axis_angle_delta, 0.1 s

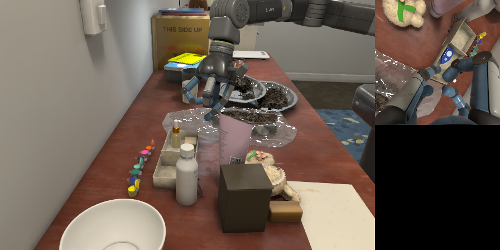R 591 147 103, 16 38 -91, 97 -22 9, 7, tips 0 0 147, 23 0 108, 0 23 108, -23 0 108. Camera 594 784 397, 7 -89 -45, -100 -8 1

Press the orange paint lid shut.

position: 6.8 1.3 0.4; rotation: 0.86 -0.40 -0.32 3.9; gripper: 0.7; index: 0.0 0.0 0.0; middle: 0.0 0.0 0.0; ring: 0.0 0.0 0.0
